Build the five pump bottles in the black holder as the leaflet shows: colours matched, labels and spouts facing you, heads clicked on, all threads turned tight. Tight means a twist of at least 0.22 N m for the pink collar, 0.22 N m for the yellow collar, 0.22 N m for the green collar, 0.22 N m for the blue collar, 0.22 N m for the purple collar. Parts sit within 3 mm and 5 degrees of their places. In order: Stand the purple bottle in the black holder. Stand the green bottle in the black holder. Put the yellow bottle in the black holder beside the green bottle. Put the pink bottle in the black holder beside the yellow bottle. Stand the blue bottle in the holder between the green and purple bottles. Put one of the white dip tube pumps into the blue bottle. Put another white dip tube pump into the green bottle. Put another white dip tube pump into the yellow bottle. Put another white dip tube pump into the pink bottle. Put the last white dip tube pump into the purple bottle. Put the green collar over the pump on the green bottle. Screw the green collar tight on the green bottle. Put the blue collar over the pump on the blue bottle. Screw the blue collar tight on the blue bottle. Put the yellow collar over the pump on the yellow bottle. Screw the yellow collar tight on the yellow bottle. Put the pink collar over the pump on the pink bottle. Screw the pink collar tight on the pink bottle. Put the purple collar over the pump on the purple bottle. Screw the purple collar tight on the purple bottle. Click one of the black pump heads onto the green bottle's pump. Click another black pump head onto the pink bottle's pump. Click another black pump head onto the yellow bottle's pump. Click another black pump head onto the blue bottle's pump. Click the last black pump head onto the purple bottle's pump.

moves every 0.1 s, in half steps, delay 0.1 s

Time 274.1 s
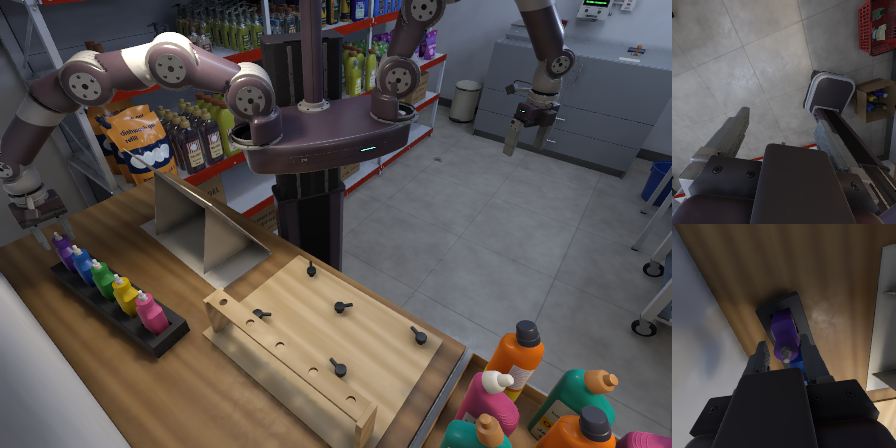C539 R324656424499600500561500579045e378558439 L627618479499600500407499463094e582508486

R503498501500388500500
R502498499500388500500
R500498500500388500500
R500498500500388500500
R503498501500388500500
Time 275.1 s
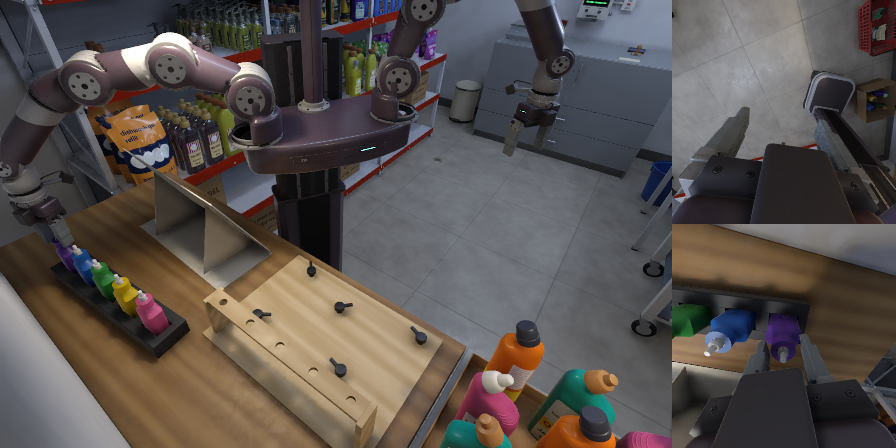C539 R324656424500600500401500516045e378558439 L627618479499600500407499463094e582508486

R503498501500388500500
R503498501500388500500
R503498501500388500500
R500498500500388500500
R500498500500388500500
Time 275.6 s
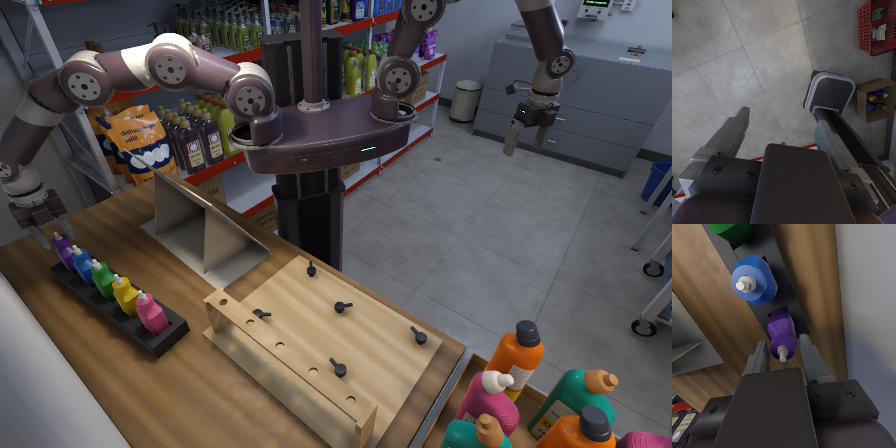C539 R325656424500600500436500423045e378558439 L627618479499600500407499463094e582508486

R503498501499394498500
R503498501497432499500
hold
hold
hold
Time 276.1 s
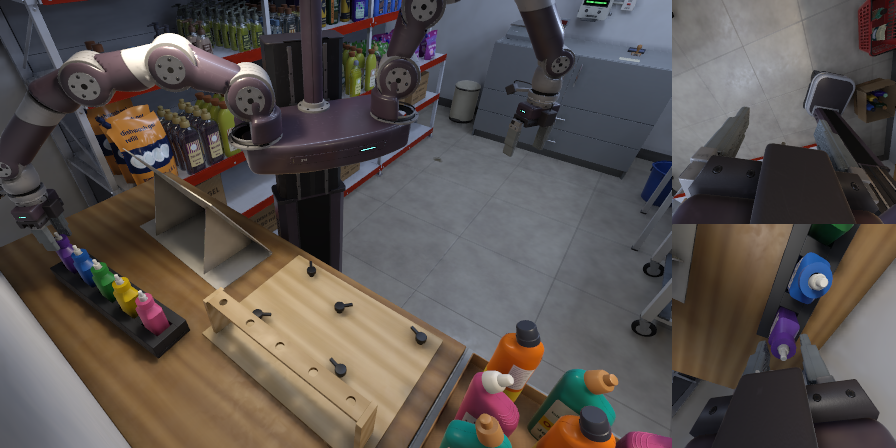C539 R324656424500600500502500400045e378558439 L627618479499600500407499463094e582508486

R500498500501500502460
R500498500501500502460
R502498499500500500460
R503500501500500500490
R503500501500500500490
R503500501500500500490
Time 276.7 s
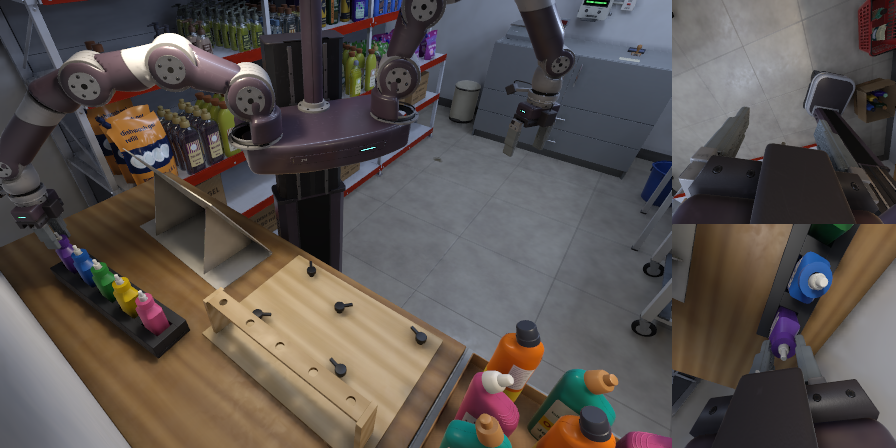C539 R324656424500600500502500400033e378558439 L627618479499600500407499463094e582508486

R503500501500526500500
R503502501502570499500
R502502499502600499500
R502502499500610500500
R502502499500612500500
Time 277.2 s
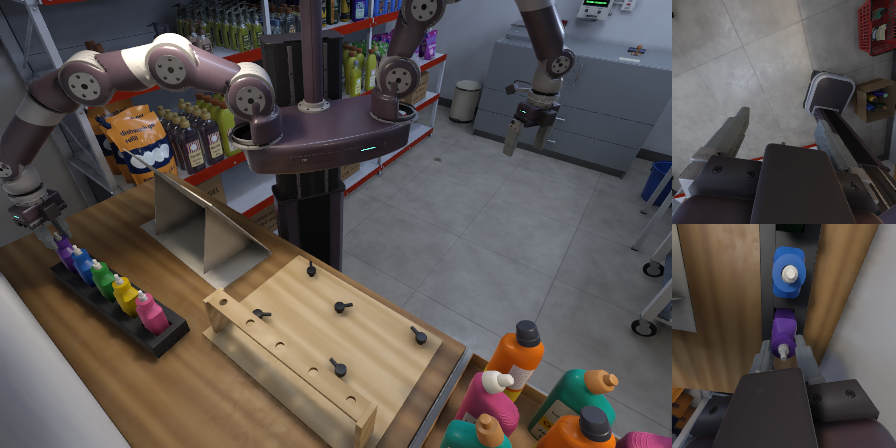C539 R324656424500600500460500408033e378558439 L627618479499600500407499463094e582508486

R502502499500614500500
R501502497500614500500
R501502497500614500500
R501502497500612500500
R499502498500612500500
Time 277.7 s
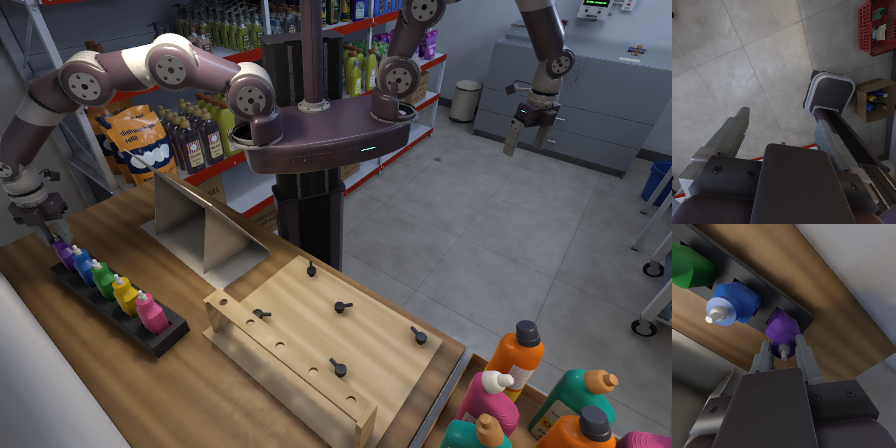C539 R325656424500600500401501487033e378558439 L627618479499600500407499463094e582508486

R500502500501614502500
R500502500501614502500
R500502500501614502500
R499502498500614500500
R499502498500612500500
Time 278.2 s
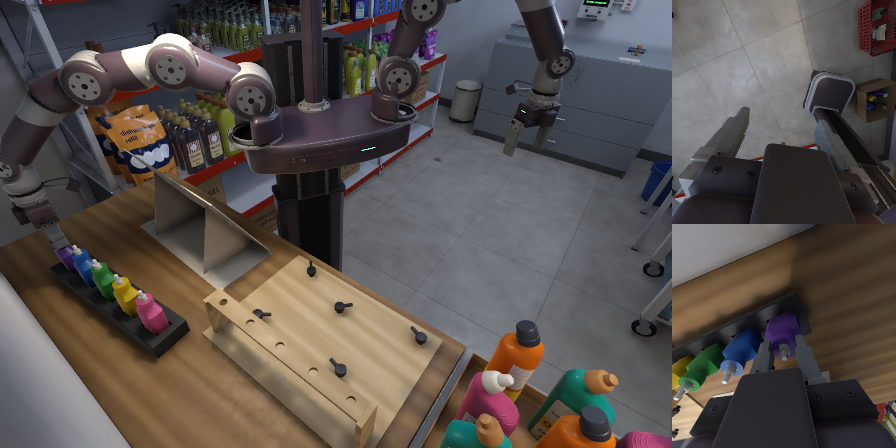C539 R325656424500600500438500579033e378558439 L627618479499600500407499463094e582508486

R500502500498612501500
R500504500499614503500
R500504500501614502500
R499502498500614500500
R499502498500614500500
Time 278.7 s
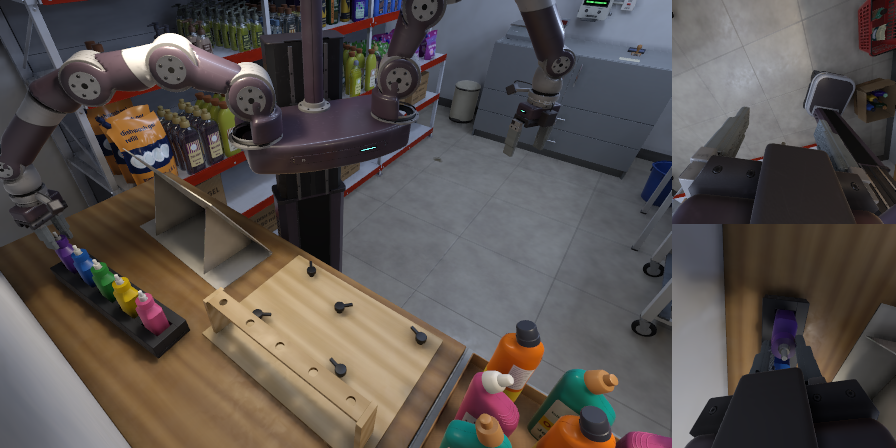C539 R325656424500600500536500593033e378558439 L627618479499600500407499463094e582508486

R497502499498612501500
R500502500499612503500
R500502500499614503500
R499502498501614502500
R497502499501612502500
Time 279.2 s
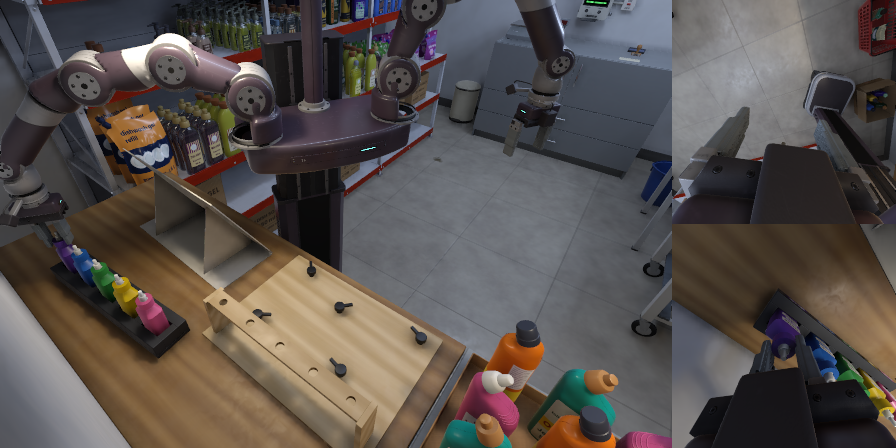C539 R325656424500600500599500516033e378558439 L627618479499600500407499463094e582508486

R497502499501612502500
R498502501499614503500
R500502500499614503500
R500502500501588502500
R500502500501544502500
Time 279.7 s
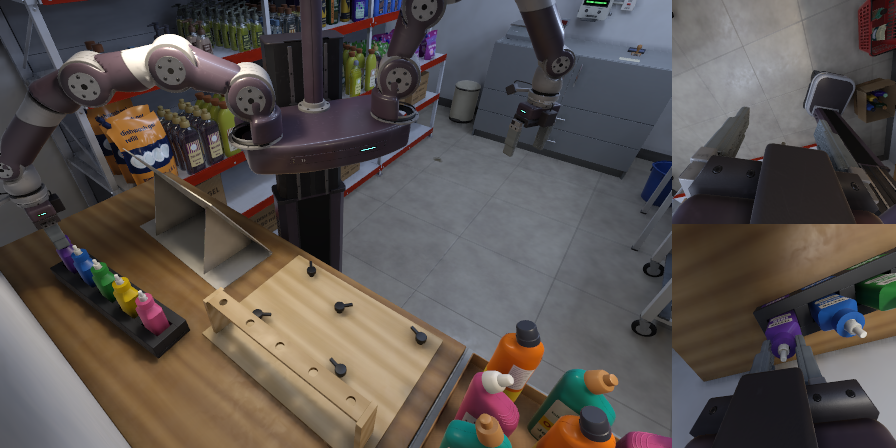C539 R325657424500600500564500424033e378558439 L627618479499600500407499463094e582508486

hold
R500502500500502500500
hold
hold
R500498500
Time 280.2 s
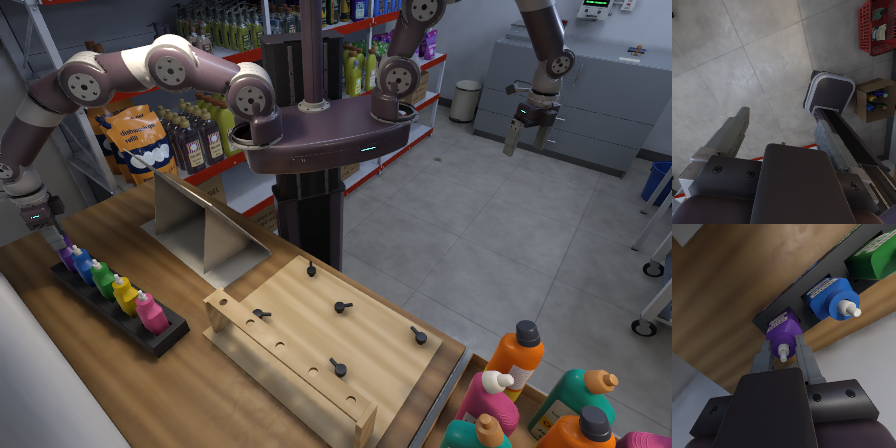C539 R325657424500600500548500412033e378558439 L627618479499600500407499463094e582508486

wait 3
R502500499501454502513
R502502499500408500500
R502500499498388501500
R501498502498388501500
R501498502500388500500
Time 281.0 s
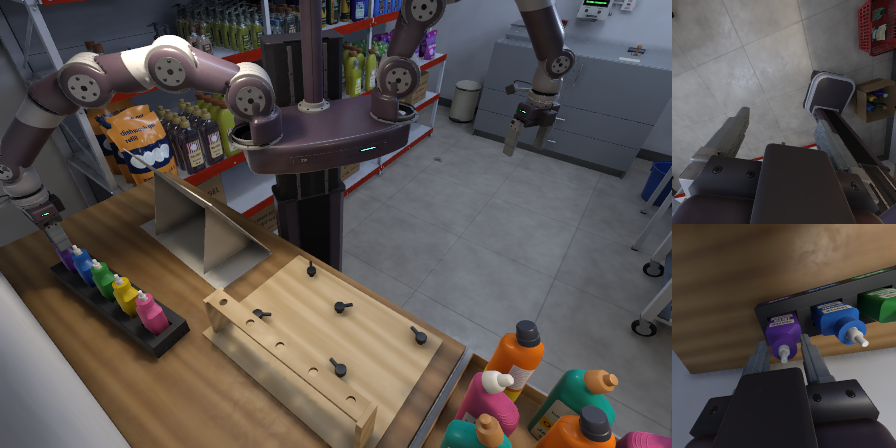C539 R324657423500600500586500449046e378558439 L627618479499600500407499463094e582508486

R503498501500388500500
R502498499499388498500
R503498501499388498500
R503500501500388500500
R500498500498388501500
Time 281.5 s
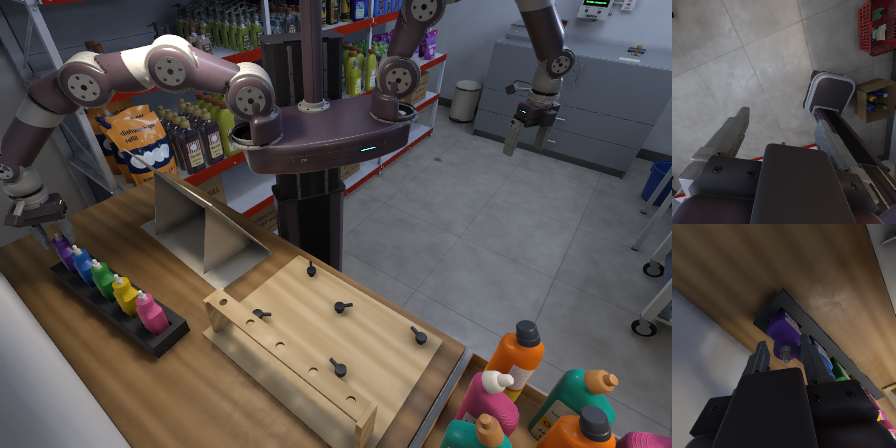C539 R325657424500600500588500548046e378558439 L627618479499600500407499463094e582508486

R502498499500388500500
R503498501500388500500
R503498501500386500500
R501498502500388500500
R501498502500388500500
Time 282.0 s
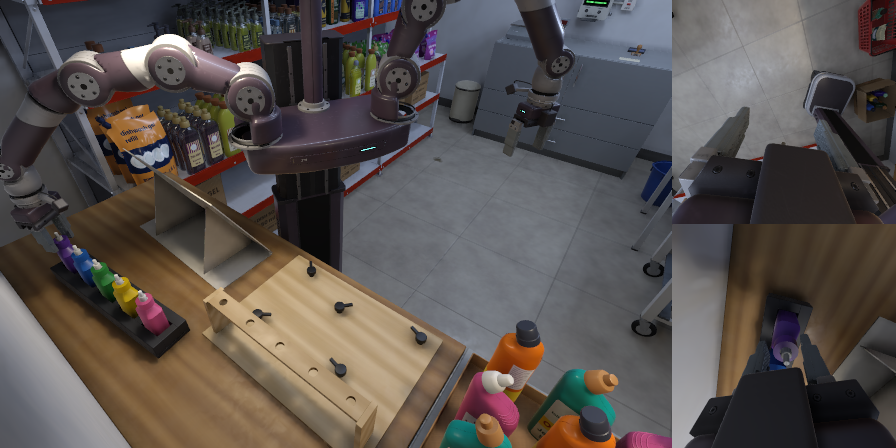C539 R324657424500600500504500600046e378558439 L627618479499600500407499463094e582508486

R503498501500388500500
R502498499500388500500
R502498499500388500500
R503498501500388500500
R503498501500388500500
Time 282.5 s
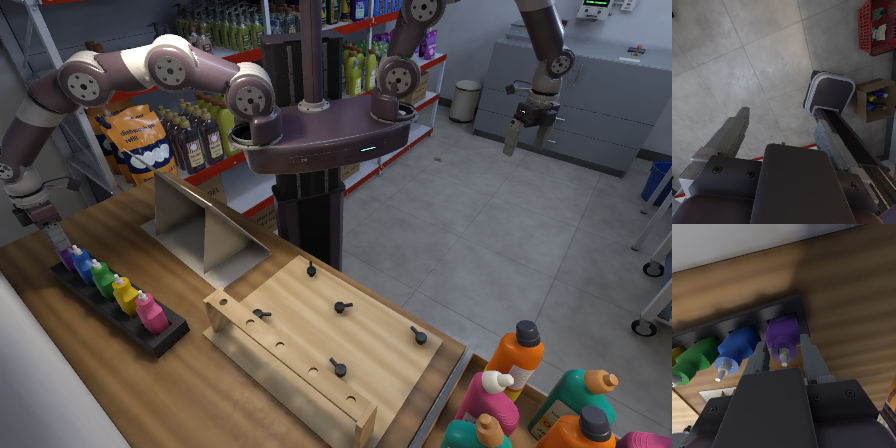C539 R324657424500600500416500554046e378558439 L627618479499600500407499463094e582508486

R500498500500388500500
R500498500500388500500
R500498500500388500500
R502498499500388500500
R502498499500388500500
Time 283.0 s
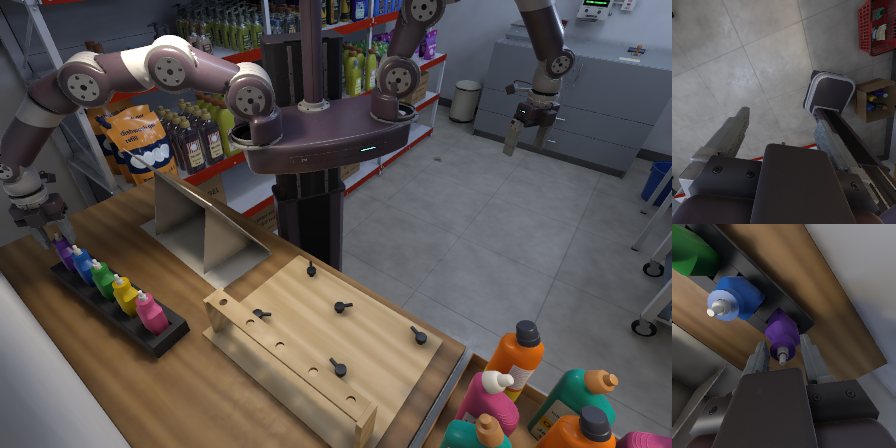C539 R324657424501600500410500456046e378558439 L627618479499600500407499463094e582508486

R503498501498388501500
R501498502498388501500
R501498502500394500500
R502498499500434500500
R502498499500476500500
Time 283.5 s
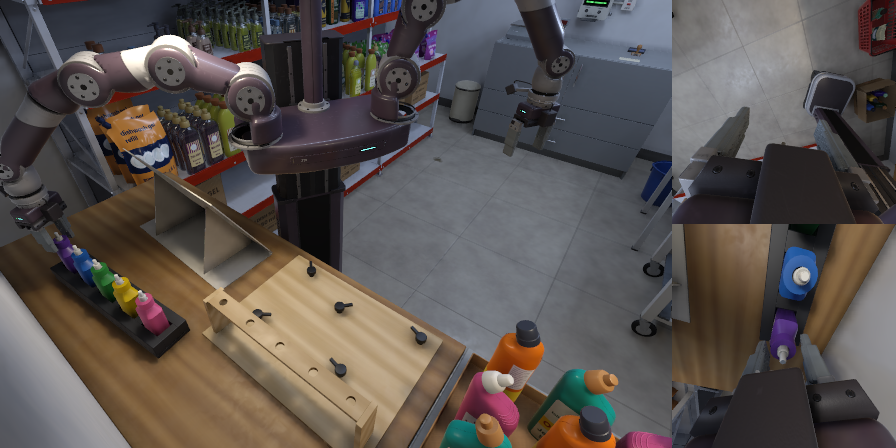C539 R324657424500600500491500400046e378558439 L627618479499600500407499463094e582508486

hold
hold
R501498502500546500479
R501498502498592501500
R503498501500612500500
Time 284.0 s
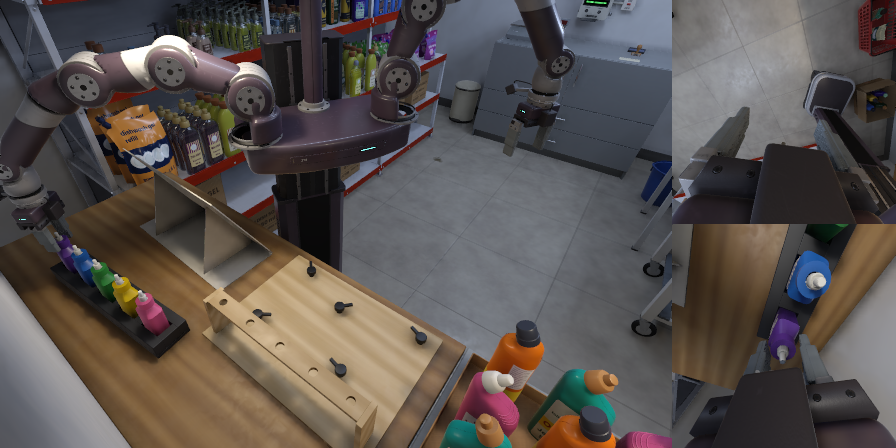C539 R324657424500600500490500401033e378558439 L627618479499600500407499463094e582508486

R502498499500614500500
R502498499501612502500
R502498499501612502500
R502498499500612500500
R500498500500614500500
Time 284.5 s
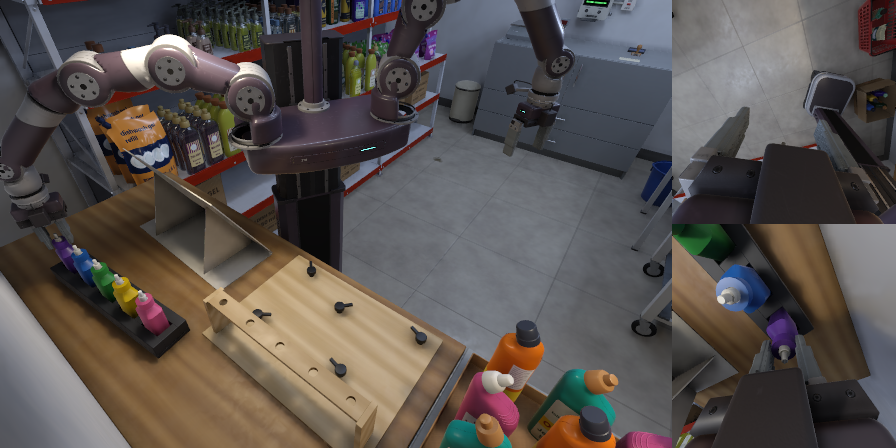C539 R325657424500600500409500458033e378558439 L627618479499600500407499463094e582508486

R500498500500614500500
R500498500501612502500
R502498499501612502500
R502500499501612502500
R500500500498612501500
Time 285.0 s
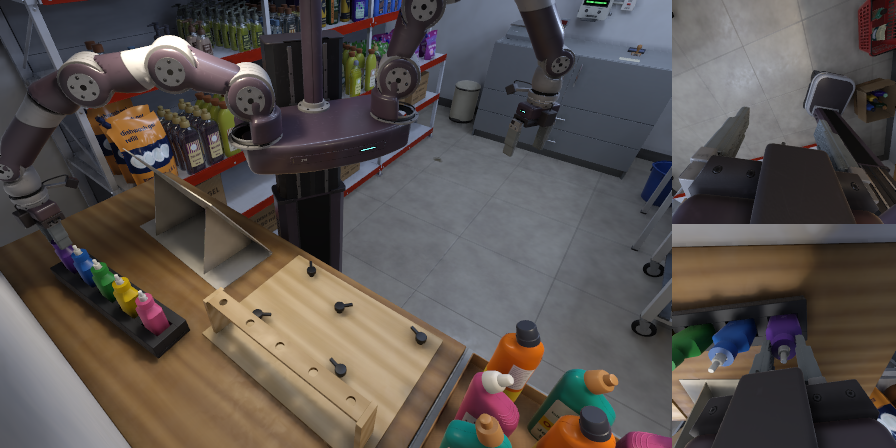C539 R325657424500600501418500557033e378558439 L627618479499600500407499463094e582508486

R500498500498612501500
R500500500500612500500
R500500500500612500500
R502500499501614502500
R502500499501614502500
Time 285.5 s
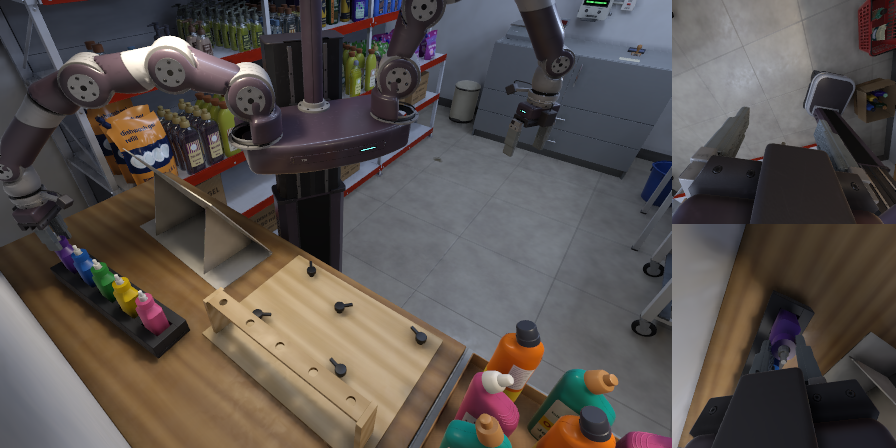C539 R324657424501600500506500600033e377558439 L627618479499600500407499463094e582508486

R502500499498612501500
R500500500498612501500
R500500500498612501500
R500500500501612502500
R500500500501612502500
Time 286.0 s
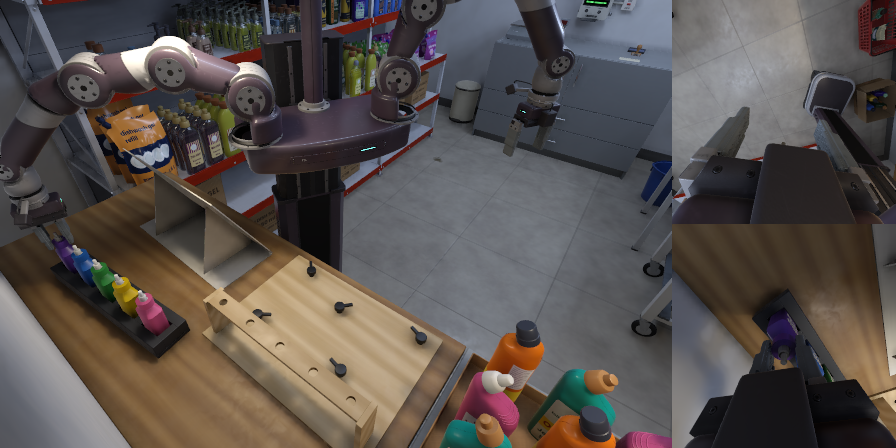C539 R325657424501600500589499546033e377558439 L627618479499600500407499463094e582508486

R500500500499612503500
R500500500499614503500
R500498500501614502500
R500498500501612502500
R502498499501604502500
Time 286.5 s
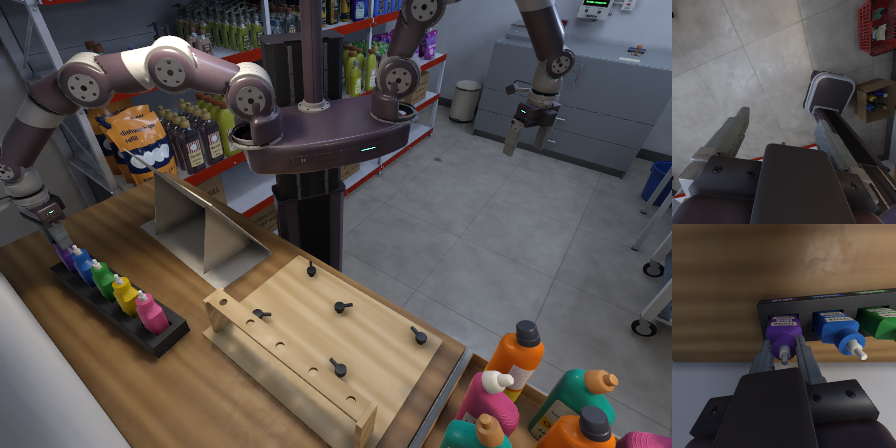C539 R325658424501600500584500446033e377558439 L627618479499600500407499463094e582508486

R502498499501566502500
R502498499500524500500
R500498500500504500500
hold
hold
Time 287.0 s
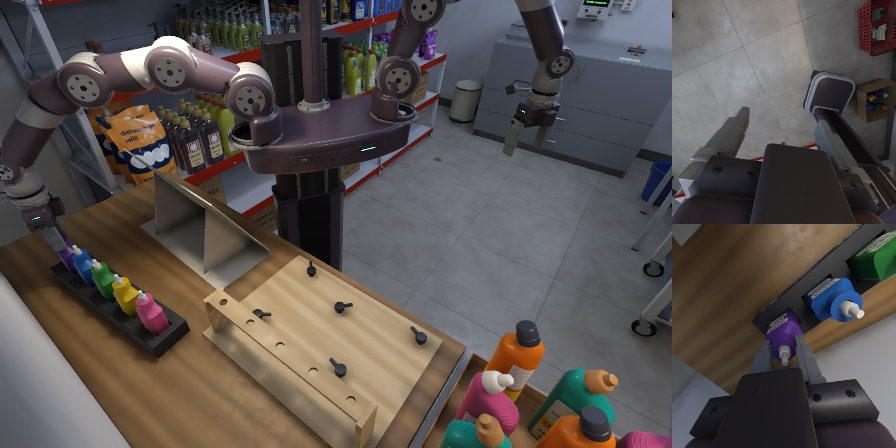C539 R325658424500600500548500412033e377558439 L627618479499600500407499463094e582508486

R502498499498454501512
R502498499498410501500
R503498501500392500500
R503498501500390500500
R503498501500390500500
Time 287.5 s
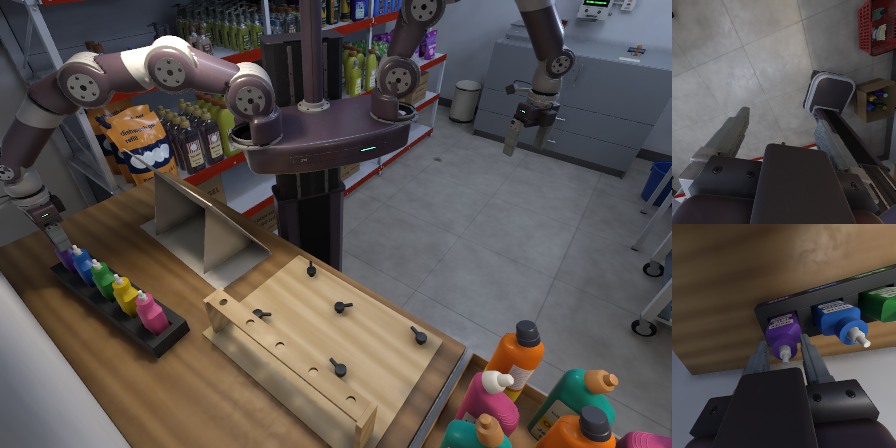C539 R324658424500600500585500448045e377558439 L627618479499600500407499463094e582508486

R501498502499390498500
R500498500499390498500
R502498499497390499500
R503498501498390501500
R503498501500390500500
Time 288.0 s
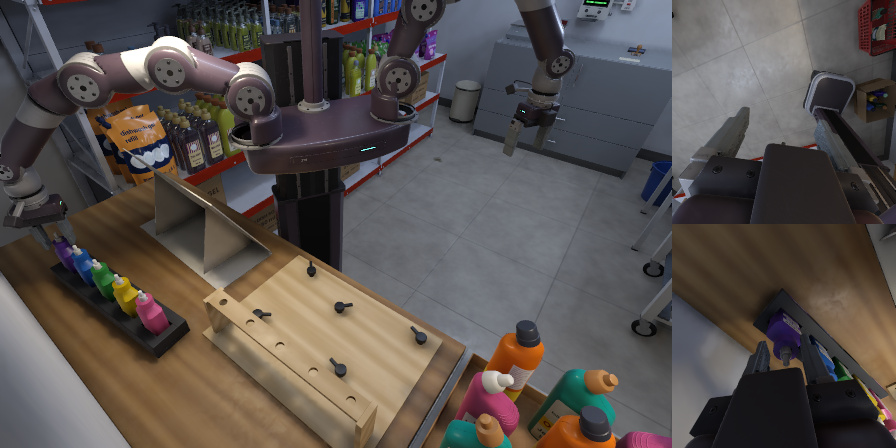C539 R324658423500600500589500545045e377558439 L627618479499600500407499463094e582508486

R503498501500390500500
R500498500500390500500
R500498500500390500500
R502498499500390500500
R503498501500390500500
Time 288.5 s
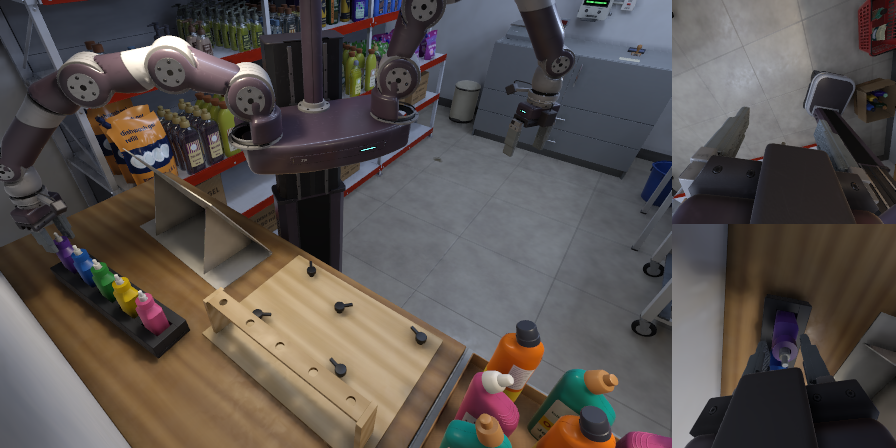C539 R324658424500600500509500600045e377558439 L627618479499600500407499463094e582508486

R503498501500396500500
R501498502500436500500
R500498500500476500500
hold
hold
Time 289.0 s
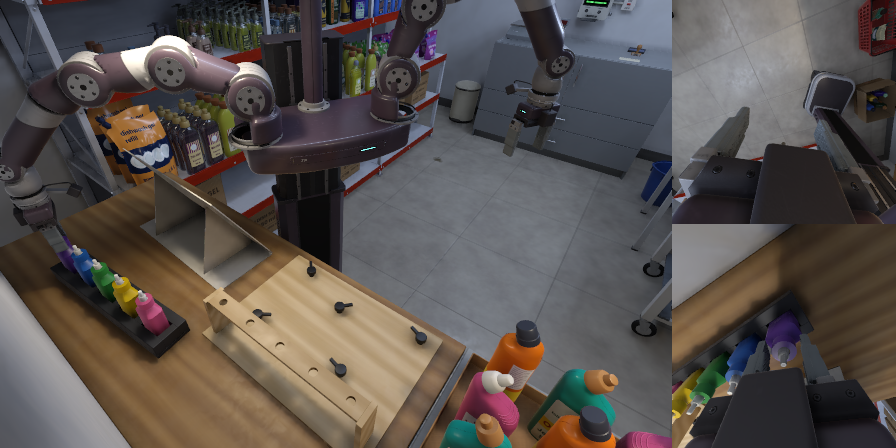C539 R324658424500600500443500582045e377558439 L627618479499600500407499463094e582508486

R503498501500546500480
R504498499500590500500
R503500501500606500500
R503500501500606500500
R503500501500608500500
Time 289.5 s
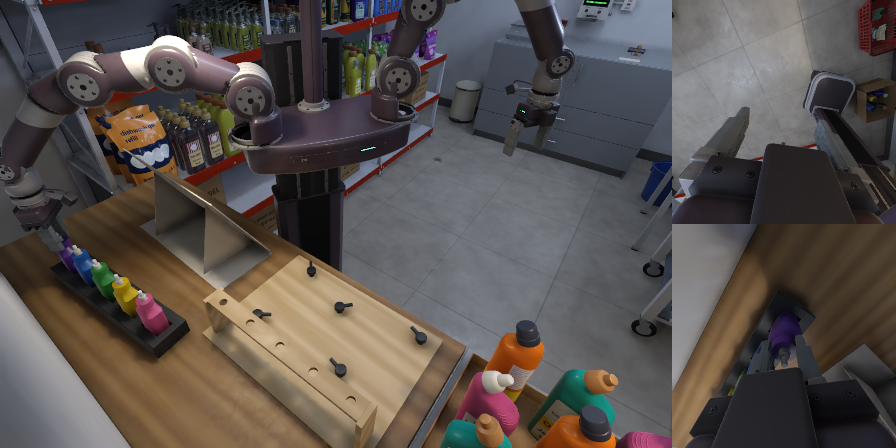C539 R325658424500600500490500600033e377558439 L627618479499600500407499463094e582508486

R502500499500608500490
R502500499500608500500
R502500499500608500500
R502500499498608501500
R502498499498608501500
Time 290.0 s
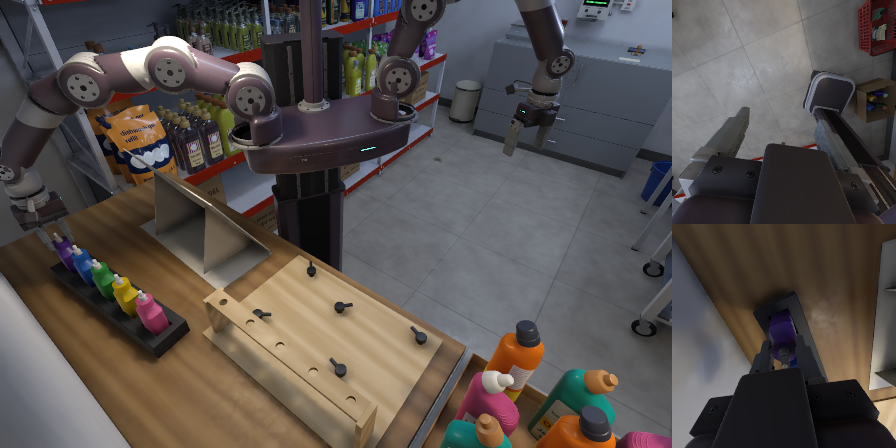C539 R325658424500600501578499563033e377558439 L627618479499600500407499463094e582508486

R502498499500608500500
R500498500501608502490
R500500500501610502490
R500498500501604502490
R500498500500578500500
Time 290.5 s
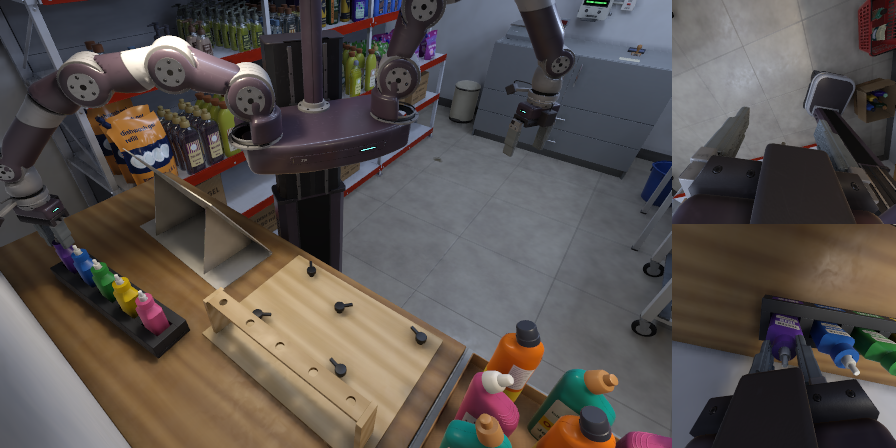C539 R325658424500600500595500470034e377558439 L627618479499600500407499463094e582508486

R500498500500546500500
R500498500500522500500
hold
hold
R503498501501514502500
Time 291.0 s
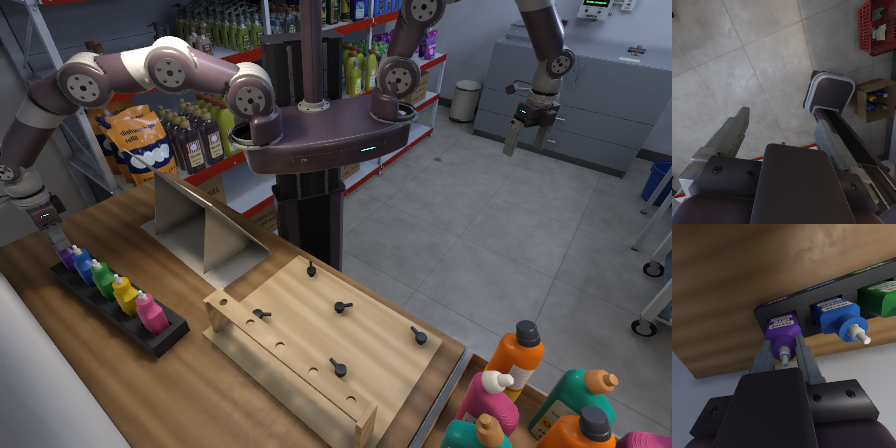C539 R324658424500600500576500435032e377558439 L627618479499600500407499463094e582508486

R503498501501524502500
R503498501500518500500
hold
R500498500500504500500
hold
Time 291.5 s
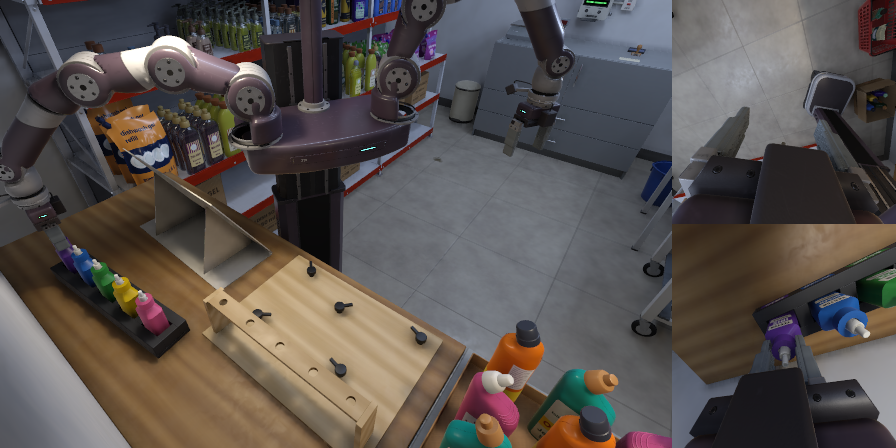C539 R325658424500600500569500428032e377558439 L627618479499600500407499463094e582508486

R500498500500504500519
hold
R503498501
hold
R503496501
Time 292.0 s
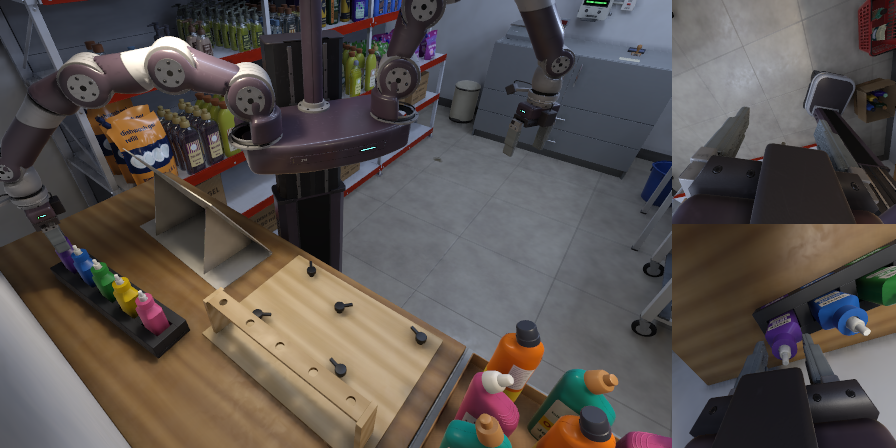C539 R324658424500600500568500427051e377558439 L627618479499600500407499463094e582508486

R502486499
R502472499
R501452502
R506438501500498500500
R522436493500492500500
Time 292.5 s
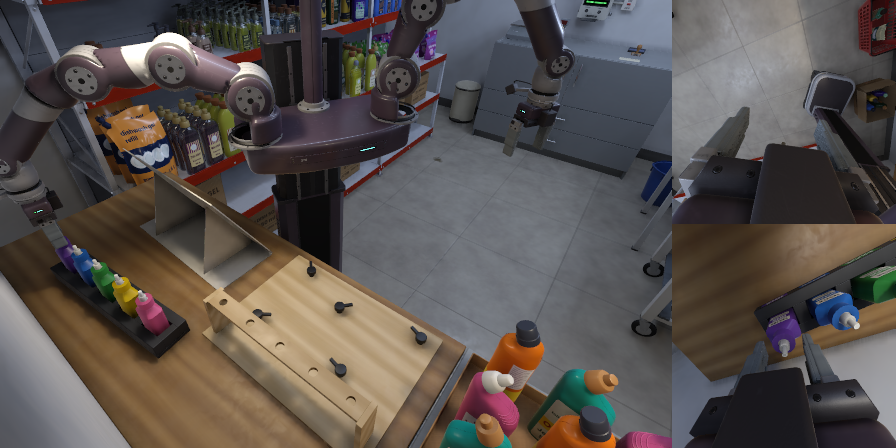C539 R325652424500600500568500427051e378554439 L627618479499600500407499463094e582508486

R546448487500482500500
R580468476500466500500
R610486467500454500500
R627498460500448500500
R632504461501446497500
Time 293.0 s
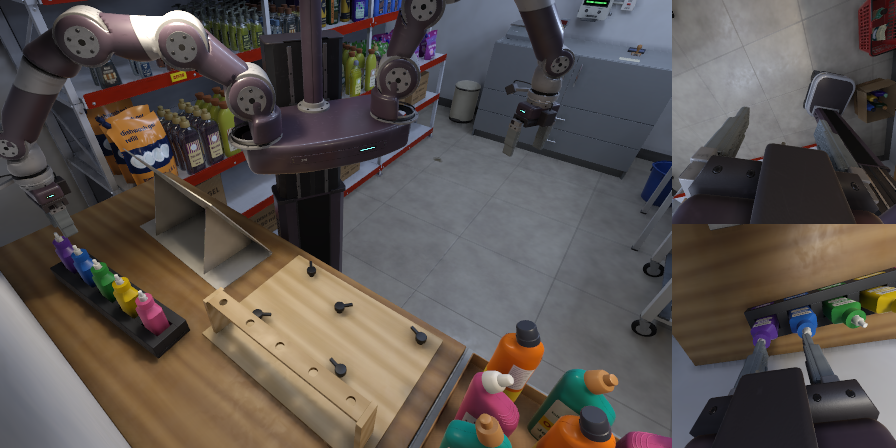C539 R340642419499600500583501444051e387536436 L627618479499600500407499463094e582508486

R633506463501446497500
R632508464501446497500
R631510467501444497500
R632510469499444498500e562482471 Le500498500
R633512470498446497500e564486470
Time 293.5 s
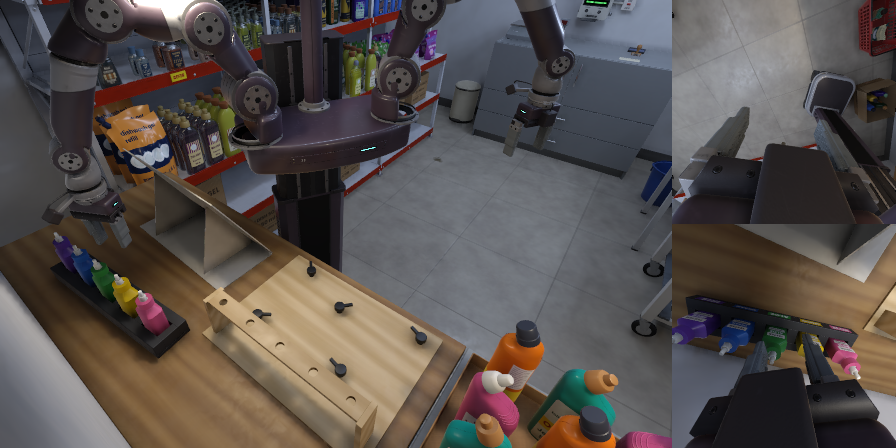C539 R374644410499600500599501490051e403525428 L627618479499600500407499463094e582508486

R635512472499446496500e564490466
R633514473501444497500
R632514476499444498500
R632516479499444498500
R633516480501446497500
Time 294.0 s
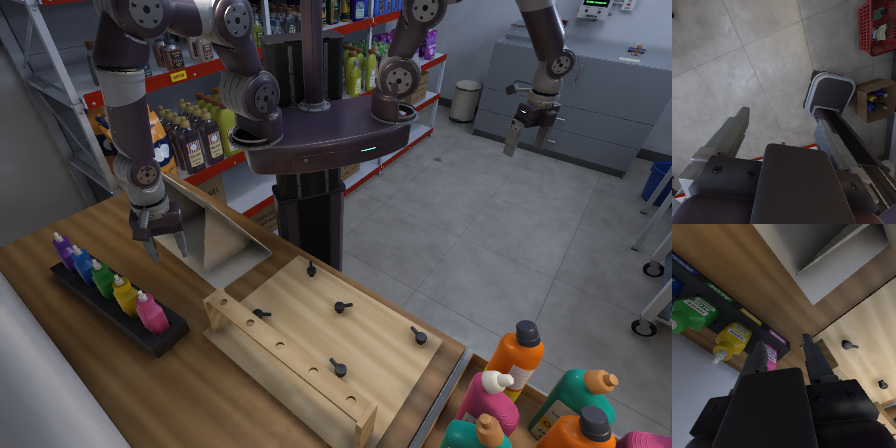C539 R409647403499600500592501539051e421523419 L627618479499600500407499463094e582508486

R634518482501446497500
R633518485498444497500
R633522487499444498500
R632524490501444497500e606524483 Le500498500
R629526490500446500500
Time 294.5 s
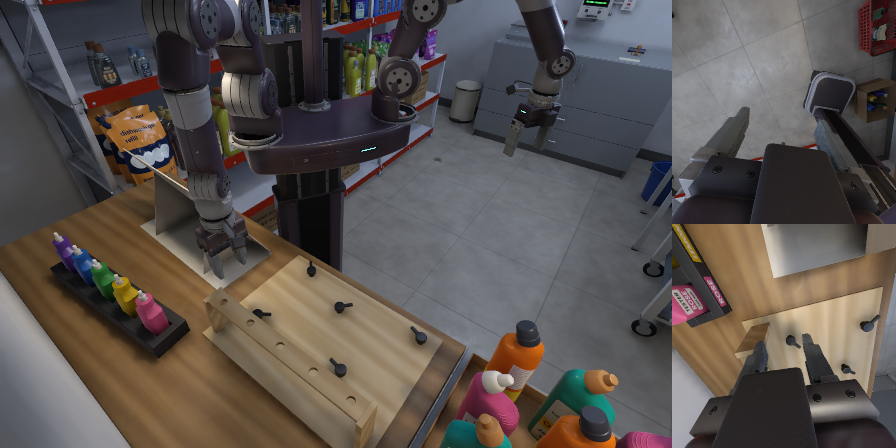C539 R444652399500600500562500579051e444526407 L627618479499600500407499463094e582508486

R629526490499446498500
R630524487499446498500
R631524489499444498500
R629528490499446498500
R628532491499448498500
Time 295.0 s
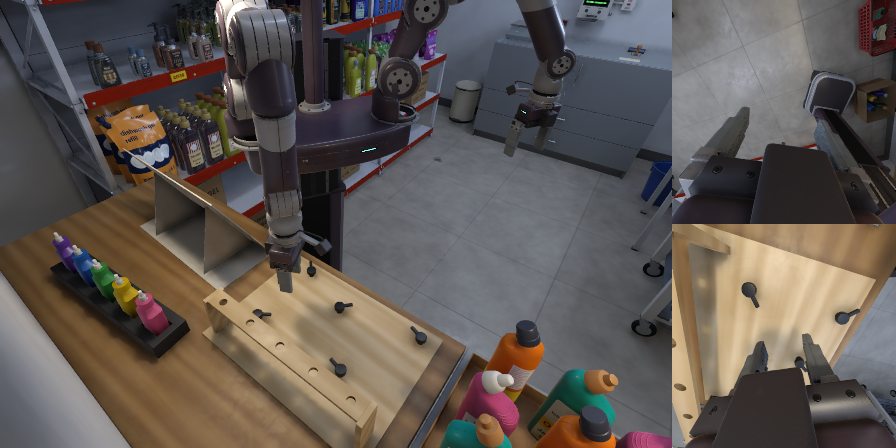C539 R479661398500600500517500599051e474534405 L628618479499600500407499463094e582508486

R612540492499454498500
R586546496499464498500
R550546500501478497500
R522540500
R506526501
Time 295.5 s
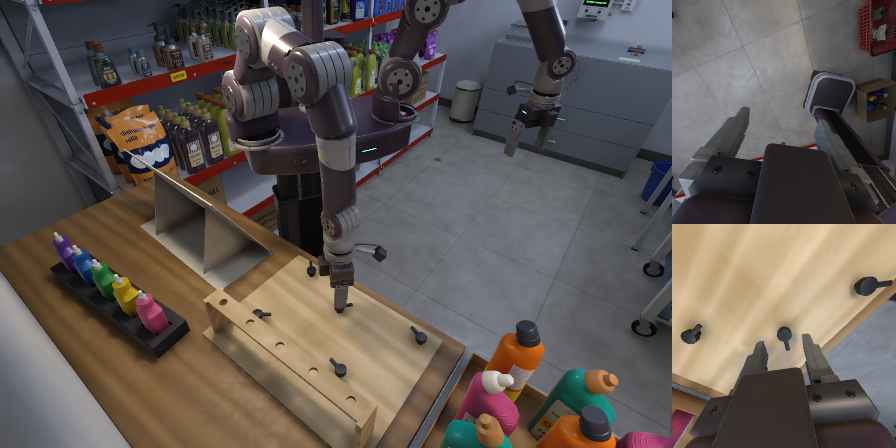C539 R504672397499600500481500598051e493546408 L628618479499600500407499463094e582508486

hold
hold
hold
hold
hold
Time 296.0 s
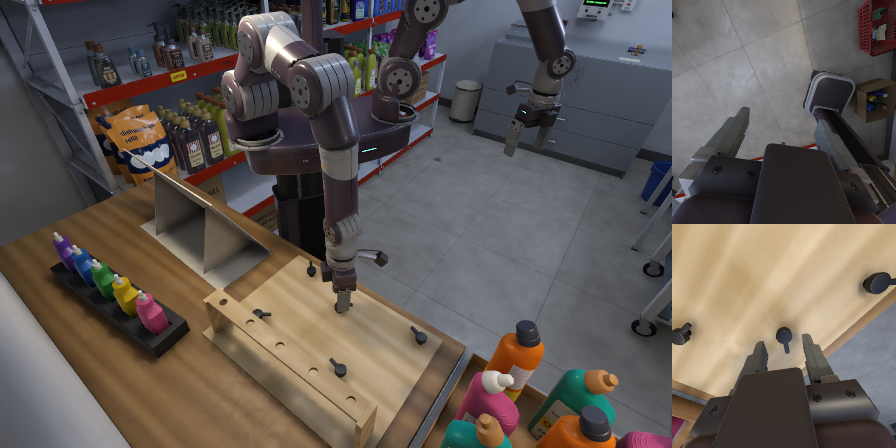C539 R505675397500600500480500598051e494549407 L628618479499600500407499463094e582508486

R494498502
hold
hold
hold
hold
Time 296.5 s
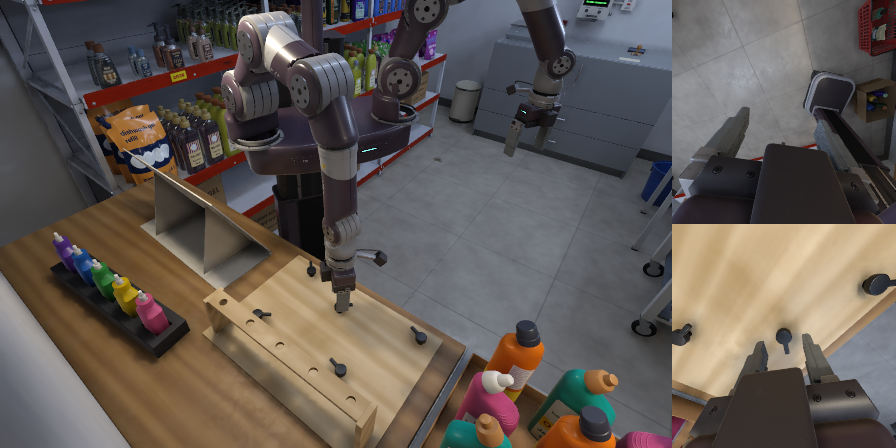C539 R504675397500600500481500598051e493549407 L628618479499600500407499463094e582508486

hold
hold
R496520501499498498495
R496540501
R497546502500500500500
R498538501
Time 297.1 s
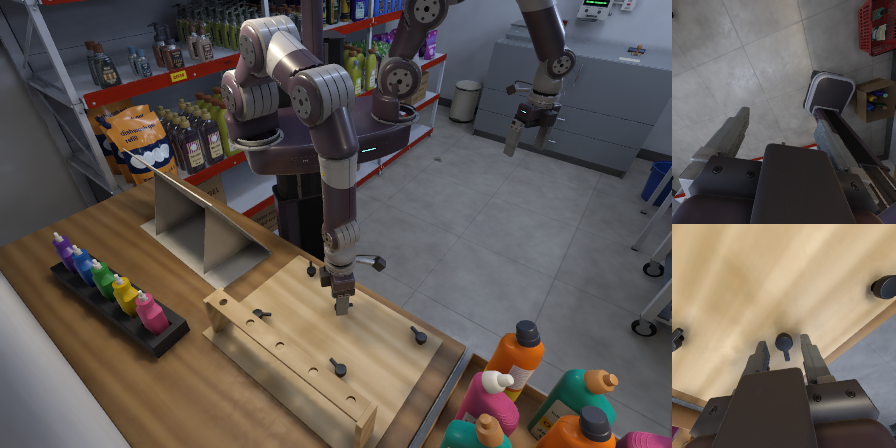C539 R504680397500600500480500598046e494553407 L628618479499600500407499463094e582508486

R498522501
hold
hold
hold
hold
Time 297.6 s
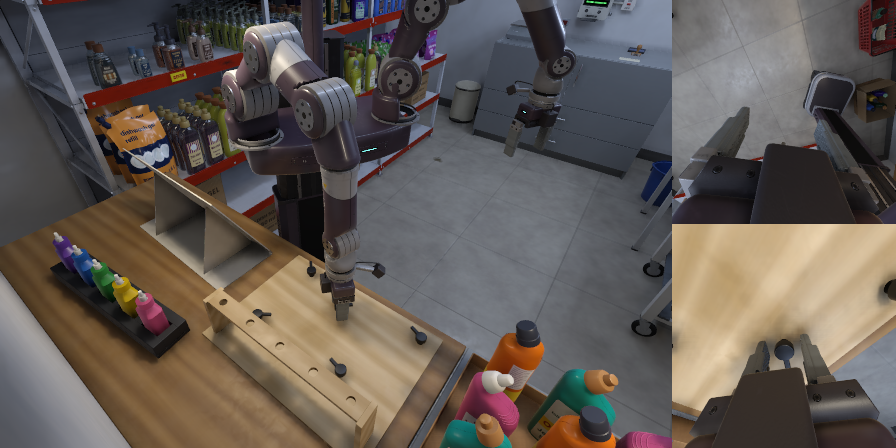C539 R504685397500600500480500598046e495558406 L628618479499600500407499463094e582508486

hold
hold
R498498501500500500460
R498498501500500500460
R497500502500500500460
hold
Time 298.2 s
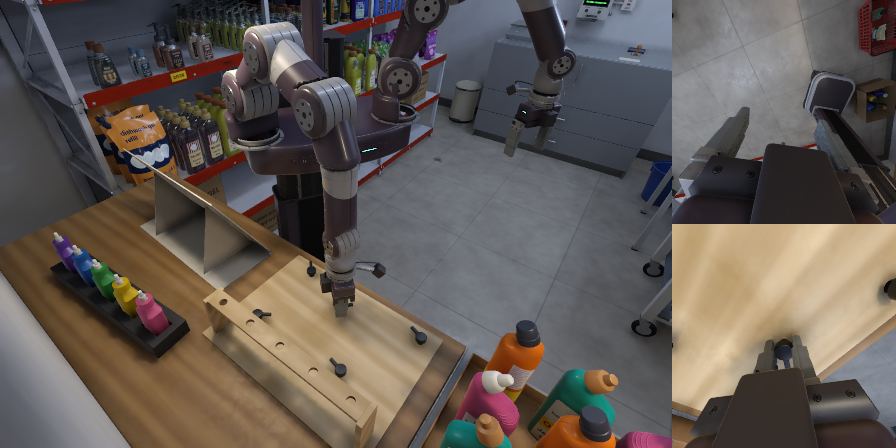C539 R504684397500600500480500598024e495558406 L628618479499600500407499463094e582508486

R496486501
R496462501
R476444499500496500500
R442436499500492500500
R411438499500488500500e426438503 Le500498500
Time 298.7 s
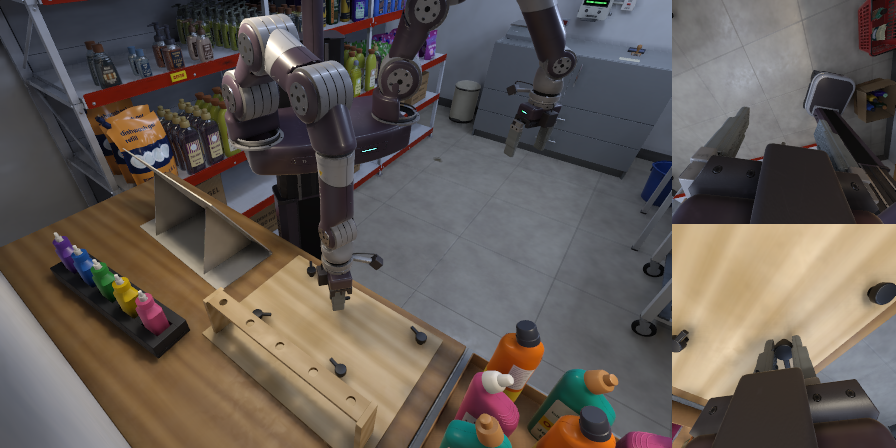C539 R501676397500600500478500598024e493552406 L628618479499600500407499463094e582508486

R386442498500486500500e405444505
R372448498501484502500e395448504
R367450498503482501500e392452506
R369452500503482501500e389456513 Le497504499
R369452500500482500500e393456522
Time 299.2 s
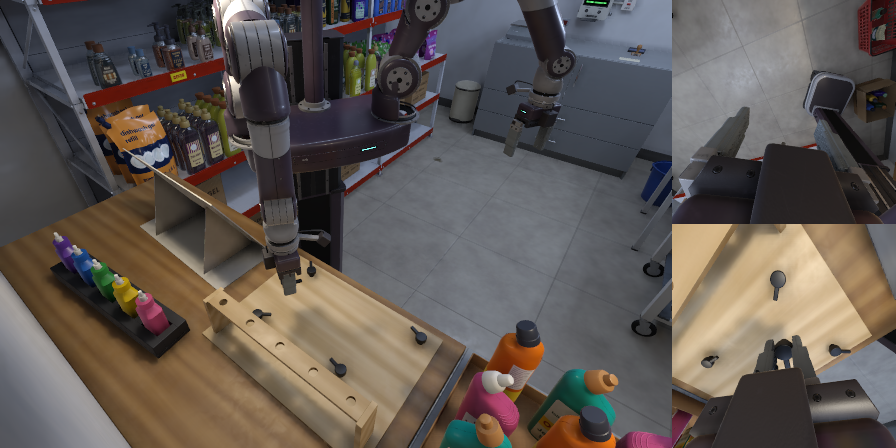C539 R471662395501600500464501593024e468537407 L627618479499600500407499463094e583508486

R365456505501482502500
R363456506501480502500
R363460506499480503500
R363462506501480504500
R362464509502480503500
